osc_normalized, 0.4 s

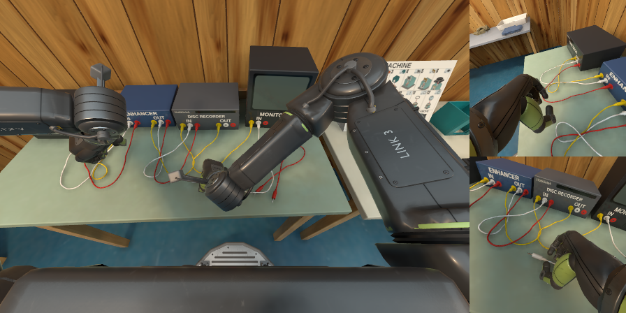R 347 110 840, 3 41 -91, 100 -5 1, 7, tips 18 31 106, 18 63 108, 6 44 74, -10 40 66, -22 39 59. L 380 338 980, 40 8 -91, 19 -98 0, 7, tips 18 -31 107, 18 -63 108, 6 -43 74, -10 -40 66, -22 -39 60. Base. Head 0 54. Camera 95 2 1326, 59 0 -81, 0 -100 0

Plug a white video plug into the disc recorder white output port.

[0.014, 0.031, -0.145, -0.004, 0.004, 0.001, 0.85, 0.000, 0.000, 0.000, 0.000, 0.000, 0.000, 0.000, 0.000, 0.000, 0.000, 0.000, 0.000, 0.000, 0.000, 0.000, 0.000, 0.000, 0.000, 0.000, 0.000, 0.000, 0.86, 0.000, 0.000, 0.000, 0.000, 0.000, 0.000, 0.000, 0.000, 0.000, 0.000, 0.000, 0.000, 0.000, 0.000, 0.000, 0.000, 0.000, 0.000, 0.000, 0.000]
